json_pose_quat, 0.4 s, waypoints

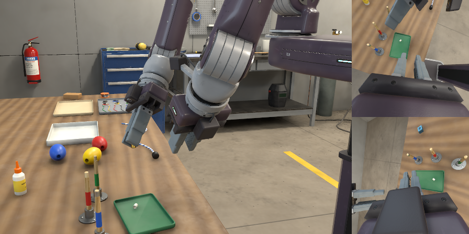R 529 -128 182, 54 46 -71, 18 -88 -44, 9. L 461 -24 198, 1 -62 -79, -100 -1 0, 24. Camera 738 537 422, -41 -87 -27, -91 42 0
{"right": {"position": [0.529, -0.128, 0.182], "rotation": [0.245, -0.923, -0.019, -0.295], "gripper": 0.009}, "left": {"position": [0.461, -0.024, 0.198], "rotation": [0.230, 0.671, -0.666, 0.233], "gripper": 0.024}}

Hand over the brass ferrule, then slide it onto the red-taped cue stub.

{"right": {"position": [0.584, -0.146, 0.166], "rotation": [0.134, -0.926, -0.108, -0.337], "gripper": 0.000}, "left": {"position": [0.448, 0.011, 0.213], "rotation": [0.160, 0.693, -0.685, 0.159]}}
